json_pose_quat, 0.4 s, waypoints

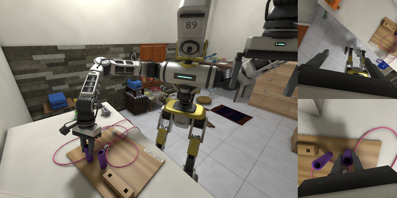R 548 -294 70, 18 2 -98, 8 -100 0, 27. L 396 244 408, 0 0 -100, 0 -100 0, 110. Base. Camera 822 120 526, -82 -38 -43, -43 90 2
{"right": {"position": [0.548, -0.294, 0.070], "rotation": [0.006, -0.995, -0.040, -0.090], "gripper": 0.027}, "left": {"position": [0.396, 0.244, 0.408], "rotation": [0.001, 1.000, 0.000, 0.000], "gripper": 0.110}, "base": [0.000, 0.000, 0.000]}

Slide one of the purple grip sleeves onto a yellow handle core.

{"right": {"position": [0.544, -0.299, 0.113], "gripper": 0.000}}
